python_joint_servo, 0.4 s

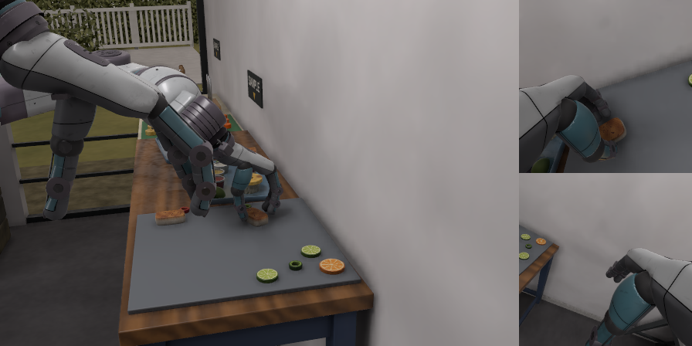R joints 116 73 -46 128 81 -98 50, 582 -329 312, 1 0 -100, 100 0 1, 119, tips 21 -14 152, 30 130 154, 6 130 155. L joints 129 54 -103 115 54 -84 94, 752 251 41, 0 1 -100, -87 -49 0, 49, tips 21 -23 153, 33 -92 155, 9 -92 155. Torso joints 368. Camera 679 -805 496, 7 94 -33, 100 -9 -3
right.servo_j([2.024, 1.272, -0.811, 2.229, 1.422, -1.708, 0.865])
right.gripper.move(0.119)
right.move_thumb(0.021, -0.014, 0.152)
right.move_index(0.030, 0.130, 0.154)
right.move_middle(0.006, 0.130, 0.155)
left.servo_j([2.260, 0.936, -1.795, 2.005, 0.939, -1.462, 1.648])
left.gripper.move(0.049)
left.move_thumb(0.021, -0.023, 0.153)
left.move_index(0.033, -0.092, 0.155)
left.move_middle(0.009, -0.092, 0.155)
torso.move(0.368)

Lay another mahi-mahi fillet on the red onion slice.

right.servo_j([2.029, 1.269, -0.809, 2.227, 1.424, -1.714, 0.865])
left.servo_j([2.272, 0.935, -1.816, 2.007, 0.937, -1.450, 1.658])
left.gripper.move(0.042)
left.move_thumb(0.021, -0.027, 0.153)
left.move_index(0.033, -0.088, 0.154)
left.move_middle(0.009, -0.091, 0.154)
torso.move(0.366)
